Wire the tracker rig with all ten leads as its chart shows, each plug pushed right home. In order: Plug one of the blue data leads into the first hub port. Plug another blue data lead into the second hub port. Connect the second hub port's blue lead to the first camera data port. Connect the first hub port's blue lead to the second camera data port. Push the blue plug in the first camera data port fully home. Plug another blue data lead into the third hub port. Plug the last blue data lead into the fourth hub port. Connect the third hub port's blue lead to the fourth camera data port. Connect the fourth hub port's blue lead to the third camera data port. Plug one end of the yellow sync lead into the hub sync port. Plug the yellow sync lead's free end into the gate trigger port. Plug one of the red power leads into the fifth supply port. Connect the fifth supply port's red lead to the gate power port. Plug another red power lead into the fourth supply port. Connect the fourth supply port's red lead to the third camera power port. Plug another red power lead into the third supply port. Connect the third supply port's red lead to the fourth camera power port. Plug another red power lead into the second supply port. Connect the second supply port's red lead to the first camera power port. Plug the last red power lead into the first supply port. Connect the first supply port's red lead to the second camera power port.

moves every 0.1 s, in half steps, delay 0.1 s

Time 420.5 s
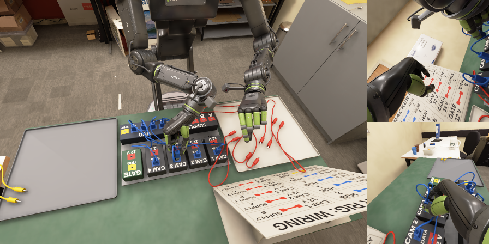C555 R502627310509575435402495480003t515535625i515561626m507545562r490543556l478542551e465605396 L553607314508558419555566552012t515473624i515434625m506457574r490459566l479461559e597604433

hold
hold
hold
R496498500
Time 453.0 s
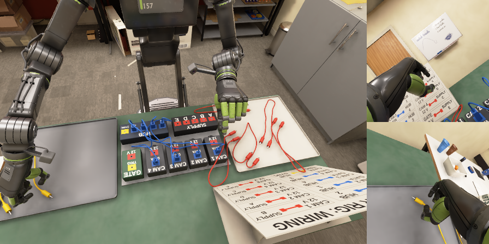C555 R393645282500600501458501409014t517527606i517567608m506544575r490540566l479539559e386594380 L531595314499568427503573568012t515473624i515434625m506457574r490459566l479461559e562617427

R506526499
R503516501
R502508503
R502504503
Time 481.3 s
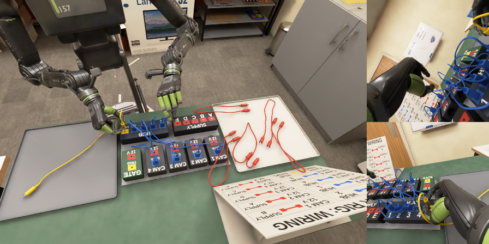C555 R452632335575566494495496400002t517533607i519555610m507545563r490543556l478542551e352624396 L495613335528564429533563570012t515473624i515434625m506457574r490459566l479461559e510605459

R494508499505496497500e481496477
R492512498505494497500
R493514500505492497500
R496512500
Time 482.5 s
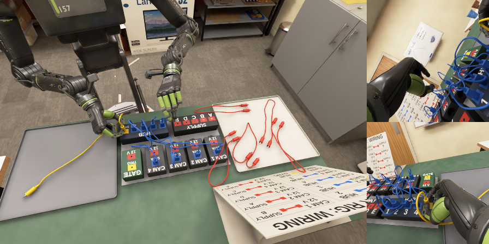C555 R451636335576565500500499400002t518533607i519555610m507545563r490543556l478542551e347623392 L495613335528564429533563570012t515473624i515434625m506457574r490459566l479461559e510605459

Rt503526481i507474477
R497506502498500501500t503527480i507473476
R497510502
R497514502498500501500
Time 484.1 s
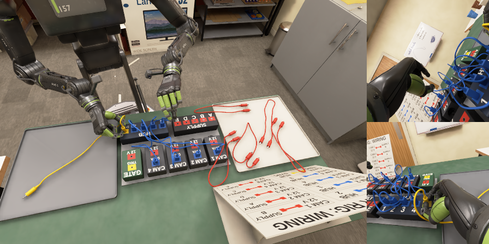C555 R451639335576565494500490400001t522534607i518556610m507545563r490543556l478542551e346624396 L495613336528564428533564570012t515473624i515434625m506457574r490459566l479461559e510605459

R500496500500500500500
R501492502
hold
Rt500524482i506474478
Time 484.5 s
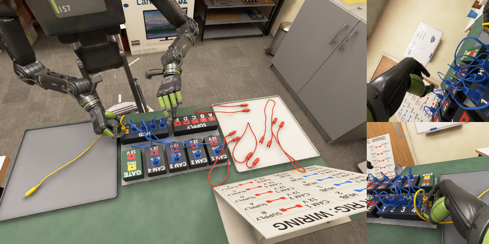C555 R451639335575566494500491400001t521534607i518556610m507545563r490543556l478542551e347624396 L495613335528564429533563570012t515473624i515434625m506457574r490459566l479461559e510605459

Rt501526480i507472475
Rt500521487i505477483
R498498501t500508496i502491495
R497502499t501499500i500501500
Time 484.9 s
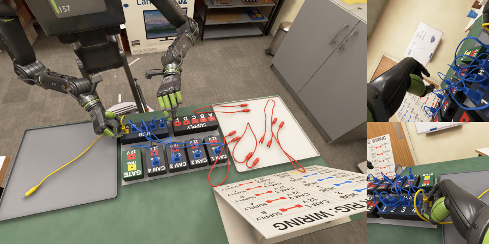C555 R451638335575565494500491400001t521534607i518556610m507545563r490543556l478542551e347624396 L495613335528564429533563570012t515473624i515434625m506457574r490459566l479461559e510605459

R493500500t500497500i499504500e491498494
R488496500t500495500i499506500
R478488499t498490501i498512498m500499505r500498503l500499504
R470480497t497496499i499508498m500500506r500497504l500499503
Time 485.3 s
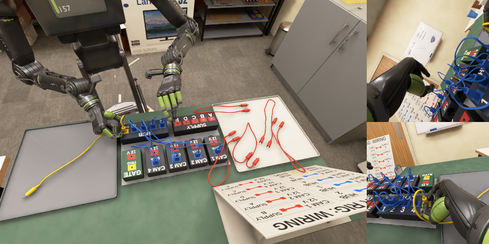C555 R450638335576565494500490400008t521530608i518560610m507545563r490543556l478542551e344623395 L495613335528564429533563570012t515473624i515434625m506457574r490459566l479461559e510605459

R467468497t497500499i499504498m500500507r500499505l501498506
R470456497m500500506r500499503l500499502
R473442498i500499499m500499505l501498503
R477436498r500500502l501499503e483492473
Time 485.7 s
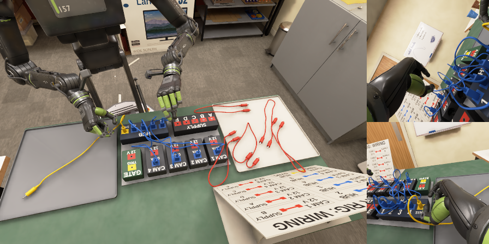C555 R443630334576565494500490400013t518528607i517566608m507544572r490541561l478540556e339622393 L495613335528564429533563570012t515473624i515434625m506457574r490459566l479461559e510605459

R483448499r500500502
R490466499r500500502
R494484499r500500502l500500501
R497494499r500500502
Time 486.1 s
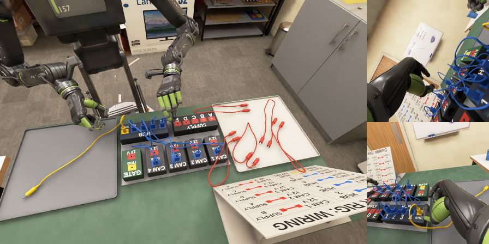C555 R440621334576565494500491400012t518528607i517566608m507543574r490540564l479539558e338621390 L495613335528564429533563570012t515473624i515434625m506457574r490459566l479461559e510605459

Rr500500502
hold
B500501500
B503509501
B507523501
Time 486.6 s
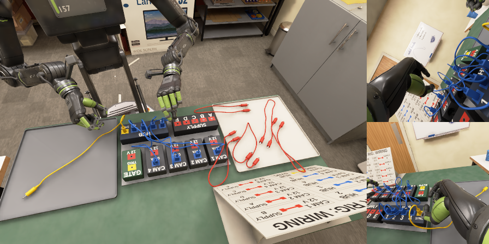C555 R440620334576565494500491400012t517528607i517566608m507543574r490540566l479539559e338621389 L495613335528564429533563570012t515473624i515434625m506457574r490459566l479461559e510605459

B511537502
B513544503
B512543503
B510534502
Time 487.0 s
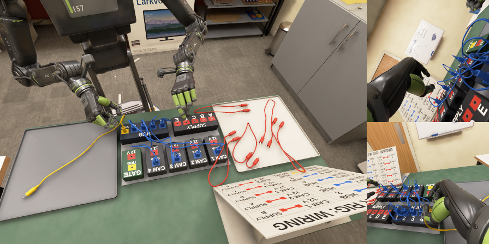C555 R455620337576565494501490400012t517528607i517566608m507543574r490540566l479539559e353621391 L510613338528564429533563570012t515473624i515434625m506457574r490459566l479461559e525605463

B506520501
hold
hold
hold
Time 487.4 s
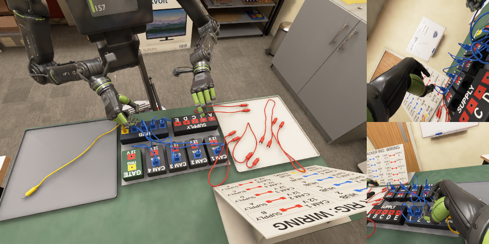C555 R467620339575566495501490400012t518528607i517566607m507543574r490540566l479539559e362620393 L522613341528564429532564570012t515473624i515434625m506457574r490459566l479461559e534606464

hold
R509498504
hold
hold
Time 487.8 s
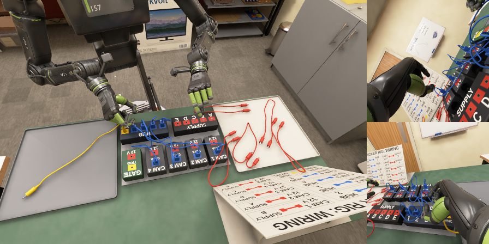C555 R466620339576565495501491400012t518528607i517566607m507543574r490540566l479539559e362621393 L521613341528564429532564570012t515473624i515434625m506457574r490459566l479461559e534605465

hold
hold
R492498484499498503500t500499499i500501500
R485500465500494507500
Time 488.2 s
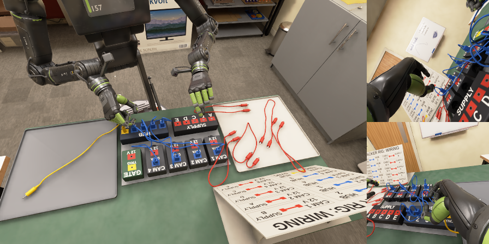C555 R465620339576565495501491400012t518528607i517566607m507543574r490540566l479539559e362621393 L521613341528564429532563570012t515473624i515434625m506457574r490459566l479461559e534605465

R475504440500490514500t500499500
R465506421498488520500
R457504411498486523500
R451502417499484524500
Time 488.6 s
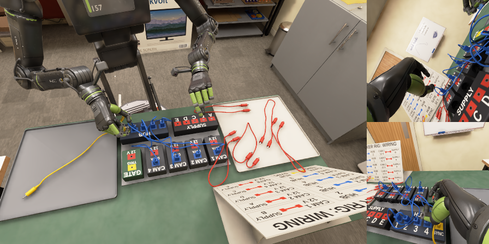C555 R461622327569572499509490401013t518527606i517567608m507543574r490540566l479539559e358615379 L521613341528564429532563570012t515473624i515434625m506457574r490459566l479461559e534605465

R443502434497484525500
R437504452494484528500
R432506462493482530500e450438458
R431506465493480530500e452436464
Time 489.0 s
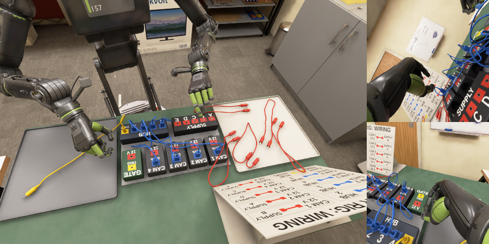C555 R446624311550586504525490404013t518527607i517567608m507543574r490540566l479539559e346600362 L520613340528564429532563570012t515473624i515434625m506457574r490459566l479461559e534605465

R431506465493482530500
R432508467492482529500
R432508469490482530500
R431508472490482530500
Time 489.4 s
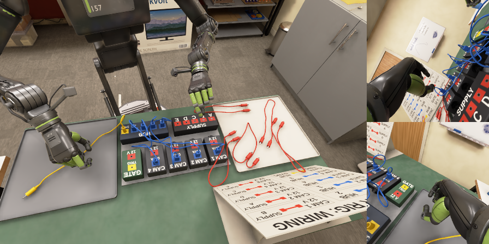C555 R433626303532595505539492408013t518527607i517567608m507543574r490540566l479539559e339591359 L520613340528564429532563570012t515473624i515434625m506457574r490459566l479461559e534605465

R431506477489480528500
R432508481488480526500
R432508481486480527500
R432510481486480527500
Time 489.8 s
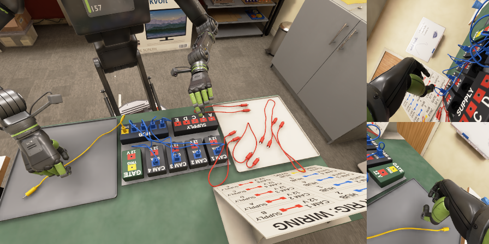C555 R417629297510599499553494415013t518527607i517567608m507543574r490540566l479539559e332581358 L520613340528564429532563570012t515473624i515434625m506457574r490459566l479461559e534605465

R432510481485480526500
R432510481483480525500
R431508479483480525500
R433508476481480523500
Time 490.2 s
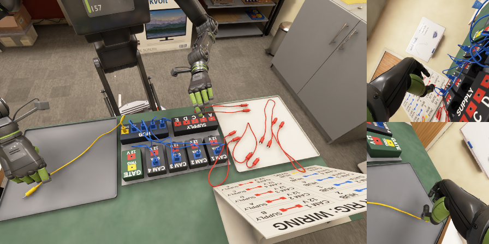C555 R399632291489598486568497427013t518527607i517567608m507543574r490540566l479539559e325571360 L520613340528564429532563570012t515473624i515434625m506457574r490459566l479461559e534605465

R434510470480482522500
R438510468482482520500
R453506473484486517500
R471504483490492511500
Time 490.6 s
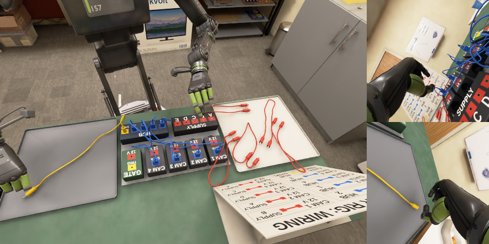C555 R386634284478593472577499436013t518527607i517567608m507543574r490540566l479539559e323567361 L520613340528564429532563570012t515473624i515434625m506457574r490459566l479461559e534605465

R486500492494496506500
hold
hold
hold
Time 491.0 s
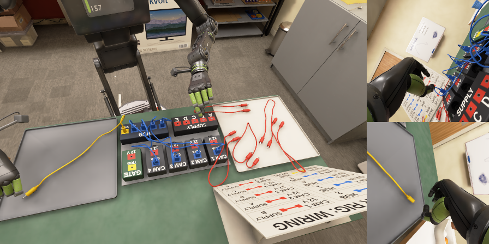C555 R381634281474591466580500439013t518527607i517567608m507543574r490540566l479539559e322566361 L520613340528564429532563570012t515473624i515434625m506457574r490459566l479461559e534605465

hold
hold
R503496505
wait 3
R501504502497500502500
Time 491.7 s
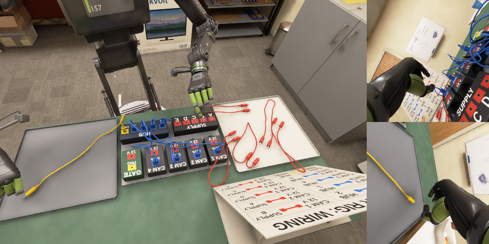C555 R382634282474591466580500439013t518527607i517567608m507543574r490540566l479539559e322566361 L520613340528564429532563570012t515473624i515434625m506457574r490459566l479461559e534605465

R502510503493500507500
R503520505484500512500
R504528502477498516500
R505534504477498519500
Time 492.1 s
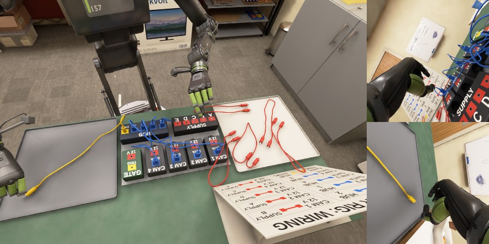C555 R382637282470587461579500439013t517527607i517567608m507543574r490540566l479539559e323569362 L520613340528564429532563570012t515473624i515434625m506457574r490459566l479461559e534605465

R505534504475500520500
R505534504474500519500
R503534505476498517500
R502528503481498514500
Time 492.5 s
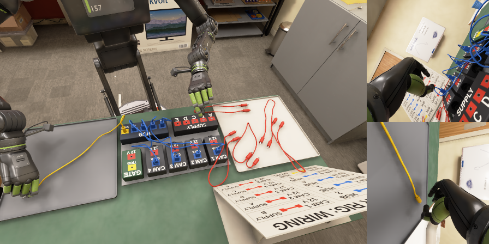C555 R382644281459573446580500440013t517527607i517567608m507543574r490540566l479539559e326581365 L520613340528564429532563570012t515473624i515434625m506457574r490459566l479461559e534605465

R501524502487500510500e514528508
R501518502
R501514502
R499510503
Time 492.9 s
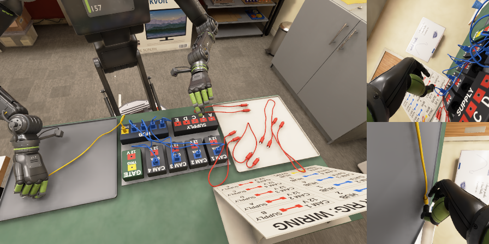C555 R382650281455564439580500440013t517527607i517567608m507543574r490540566l479539559e329588368 L520613340528564429532563570012t515473624i515434625m506457574r490459566l479461559e534605465

R499506503
hold
hold
hold
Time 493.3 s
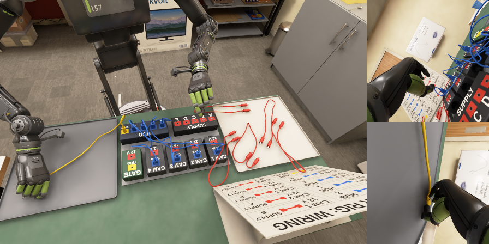C555 R383651281455564439580500440013t517527606i517567607m507543574r490540566l479539559e330589368 L520613340528564429532563570012t515473624i515434625m506457574r490459566l479461559e534605465

Rt501505500i501495500
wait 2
Ri500495500
Ri500495500
Rt500498500i500495500
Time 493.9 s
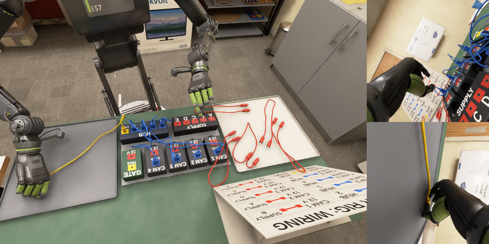C555 R383651281455564438580499440006t517532606i518563608m507543574r490540566l479539559e330589368 L520613340528564429532563570012t515473624i515434625m506457574r490459566l479461559e534605465

Rt500496500i501495500
Ri501494499
Ri501494499
Ri501494499
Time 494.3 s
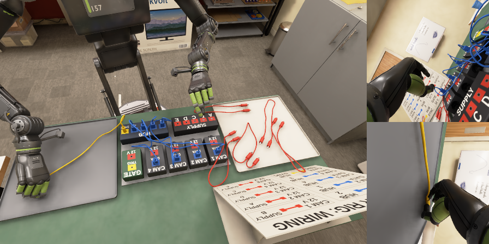C555 R383651281455564438580499440007t517528606i518558608m507543574r490540566l479539559e330589368 L520613340528564429532563570012t515473624i515434625m506457574r490459566l479461559e534605465

Ri501495500
Ri501495499
Ri500499499
Rt501509497i501492495m500500499r500500499l500501499
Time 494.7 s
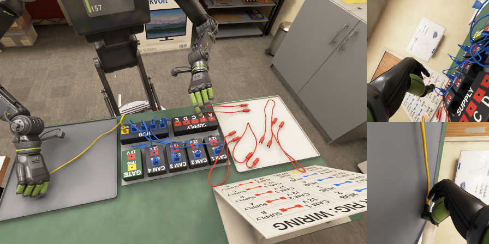C555 R383651281455564438580499440006t517528606i519555608m507543574r490540566l479539559e330589368 L520613340528564429532563570012t515473624i515434625m506457574r490459566l479461559e534605465

Rt502517493i503486490m500500497r500500497l501501498
Rt502521490i504481487l501500497
Rm500500497r500500497l501500497
R498500501t503520488i505479485m500500497r500500497
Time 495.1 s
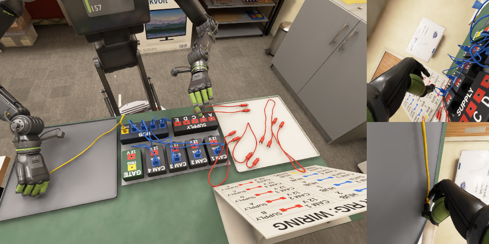C555 R383651281455564438580499440002t517532607i519555608m507543571r490540563l479539557e330589368 L520613341528564429532563570012t515473624i515434625m506457574r490459566l479461559e534605465

R498494501m500500497r500500497l500500498
R498486501i505478484m500500497r500500497l500500498
R500476500t501518488i504480485m500500497l500501498
R501466502t500514491i504484489m500500497r500501497l500501498
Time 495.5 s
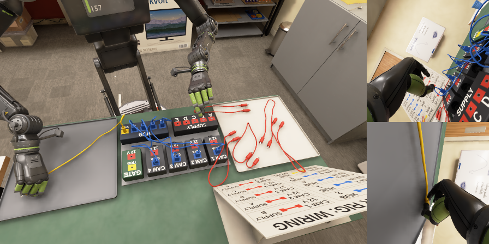C555 R382650281455565439580500440002t519532608i519555609m507543567r490540560l479539554e329588368 L520613340528564429532563570012t515473624i515434625m506457574r490459566l479461559e534605465

R501464502t499509493i502488492m500500497l500501498
R501472502t499508494i502488493m500500497r500501497l500501498
R500482500m500501498
Rr499501499l500501499
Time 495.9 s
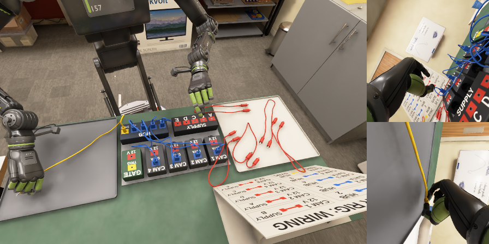C555 R382644281455565439580500440002t518533607i521555609m507543564r490541557l478541551e327584367 L520613340528564429532563570012t515473624i515434625m506457574r490459566l479461559e534605465

hold
hold
Ri500488492m500501500r500502499
hold
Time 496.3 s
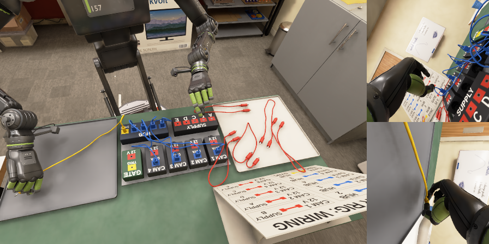C555 R383643281455565439580500440002t518533607i521555609m507544563r490542556l478542551e327583367 L520613340528564429532563570012t515473624i515434625m506457574r490459566l479461559e534605465

R498498501
hold
hold
hold
R509496504503504498500 L512500504499498506500
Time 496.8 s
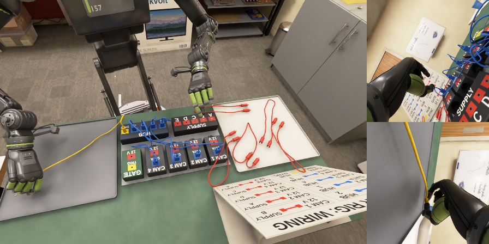C555 R382643281455565439580500440002t518533607i521555609m507545563r490543555l478542551e327583367 L520613340528564429532563570012t515473624i515434625m506457574r490459566l479461559e534605465

R519494505507508493500 L525500506497494511500
R533490508513514487500 L537502507495490519500
R543488509518518484500 L546502507493488523500
R550488509519520481500 L542504507494490520500
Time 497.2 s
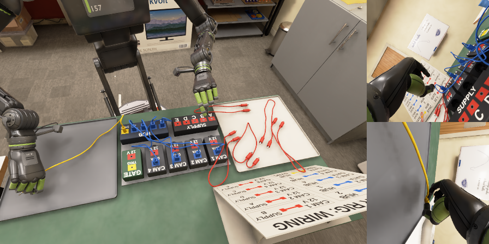C555 R386643282455570445576499435002t518533607i521555609m507545563r490543555l478542551e329585365 L525613341526565429524567570012t515473624i515434625m506457574r490459566l479461559e533606467

R552488508520520478500 L529502505495494515500
R550488509520522478500t502507495 L515500505
R550488509518522480500
R551488511517520478500 L499496503500498500500
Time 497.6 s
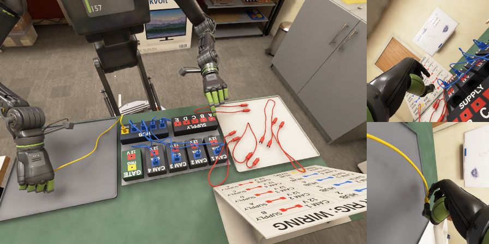C555 R397641284459584464565499424002t518533607i521555609m507545563r490543555l478542551e337591361 L531614342522566428513571569012t515473624i515434625m506457574r490459566l479461559e532607469

R549488510516520476500
R546488509515522474500
R546488509513522475500
R549488510512522474500
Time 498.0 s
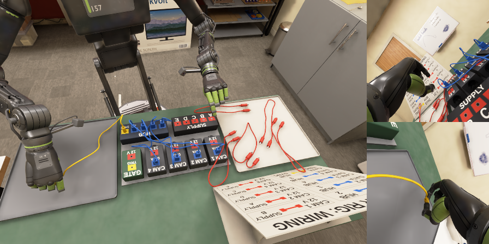C555 R409639287471594481552499415002t518533607i521555609m507545563r490543555l478542551e345596359 L531614342522566428512571569012t515473624i515434625m506457574r490459566l479461559e531607469

R549490510512522474500
R549492510510522475500
R549490510509522473500
R551490513506522472500
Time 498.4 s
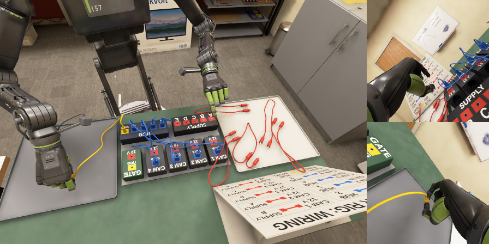C555 R421638290490599494535498406002t518533607i521555609m507545563r490543555l478542551e355602358 L532614342522566428512571569012t515473624i515434625m506457574r490459566l479461559e531607469

R553490514506522472500e534520505
R556490515506522472500
R556488515504522472500
R556490515502522473500
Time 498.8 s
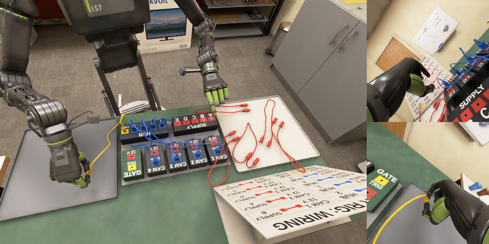C555 R434636293511599500518498402002t518533607i521555609m507545563r490543555l478542551e363607360 L532614342522566428512571569012t515473624i515434625m506457574r490459566l479461559e531607469

R556492515501520471500
R557492516501520471500
R557492516501522471500
R556492515499522472500
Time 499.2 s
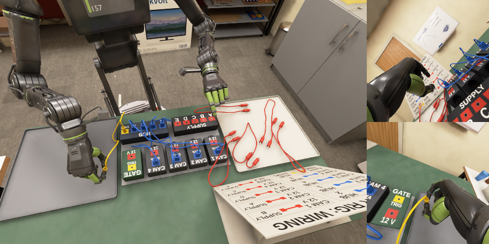C555 R446634295530596498504497400002t518533607i521555609m507545563r490543555l478542551e370612364 L532614342522566428512571569012t515473624i515434625m506457574r490459566l479461559e531607469

R554492516497522472500
R547494515497522472500
R537494515495522473500
R525496510493522474500e519518538 L498498501
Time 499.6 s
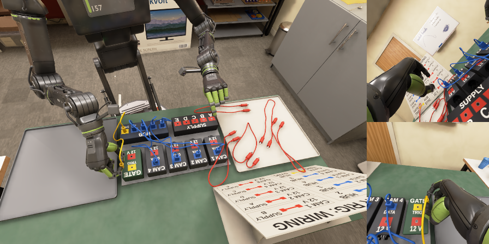C555 R460632299551586489484497401002t518533607i521555609m507545563r490543555l478542551e381618374 L532614342522566428512571569012t515473624i515434625m506457574r490459566l479461559e531607469

R517498508493520474500e505512527
R509500506495516480500t502507495e499506517
R505500504496510486500t500509494i500487492e496504509
hold
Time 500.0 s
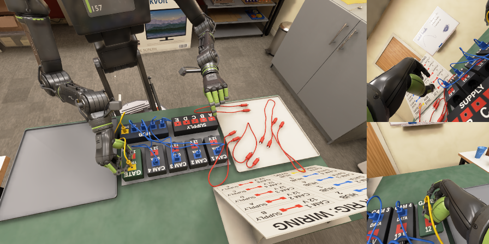C555 R464632300561576479471497404002t518533607i521555609m507545563r490543555l478542551e382620378 L532614342522566428512571569012t515473624i515434625m506457574r490459566l479461559e531607469

R498498501499502498500
hold
hold
hold
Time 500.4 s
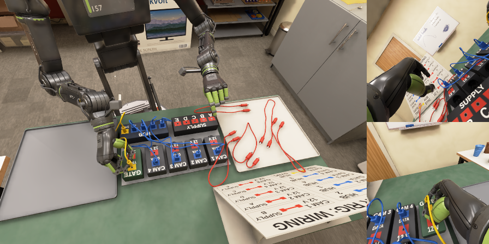C555 R464632300563574477469497405003t518533607i519555609m507545563r490543555l478542551e382620378 L532614342522566428512571569012t515473624i515434625m506457574r490459566l479461559e531607469

hold
hold
R498500501
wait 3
R495498503506498510500 L500498486503502501500
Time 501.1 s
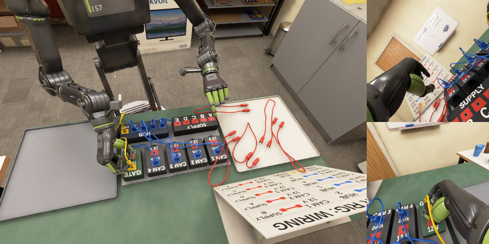C555 R464632300563574477469497405003t518533607i519555609m507545563r490543555l478542551e382620378 L532614342522566428512571569012t515473624i515434625m506457574r490459566l479461559e531607469

R493500504512496519500 L504498465506502506500
Rt501512493i503485491 L506498442511502510500
R498500501503500505500t501511494i503486492 L507496428516504511500
L505494436520508513500
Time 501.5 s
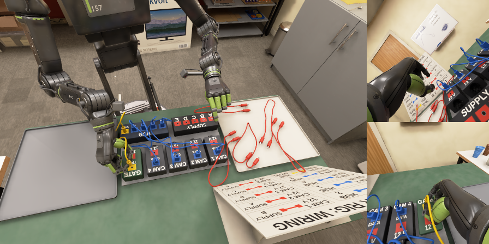C555 R463633300557580482471499404003t518533608i519555609m507545563r490543555l478542551e383619375 L532614335519570431510569572012t515473624i515434625m506457574r490459566l479461559e536605460

L501496452524510516500
L500496465527510516500
L498496471528510518500
L499496468529512517500
